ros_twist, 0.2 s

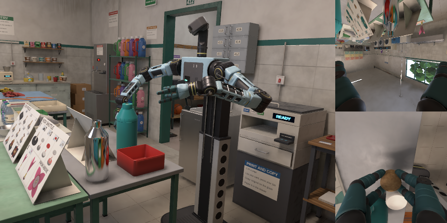R 423 -384 89, -1 0 -100, -99 -15 1, 18, tips 19 -19 130, 19 15 130, -19 19 131, -19 -17 130. L 523 301 437, 75 -61 -24, 63 78 -1, 112, tips 19 94 113, 19 -94 113, -19 -94 113, -19 94 113. Base. Camera 1119 1309 590, -53 -83 -19, -85 53 5

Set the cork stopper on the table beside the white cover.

right_twist: {linear: {x: 0.001, y: -0.002, z: -0.097}, angular: {x: -0.01, y: 0.01, z: -0.02}}
right_gripper: {position: 0.003}
right_thumb: {thumb_x: 0.000, thumb_y: 0.000, thumb_z: 0.000}
right_index: {index_x: 0.000, index_y: 0.000, index_z: 0.000}
right_middle: {middle_x: 0.000, middle_y: 0.000, middle_z: 0.000}
right_ring: {ring_x: 0.000, ring_y: 0.000, ring_z: 0.000}
left_twist: {linear: {x: 0.000, y: 0.000, z: 0.000}, angular: {x: 0.00, y: 0.00, z: 0.00}}
left_gripper: {position: 0.112}
left_thumb: {thumb_x: 0.000, thumb_y: 0.000, thumb_z: 0.000}
left_index: {index_x: 0.000, index_y: 0.000, index_z: 0.000}
left_middle: {middle_x: 0.000, middle_y: 0.000, middle_z: 0.000}
left_ring: {ring_x: 0.000, ring_y: 0.000, ring_z: 0.000}
cmd_vel: {linear: {x: 0.000, y: 0.000}, angular: {z: 0.00}}
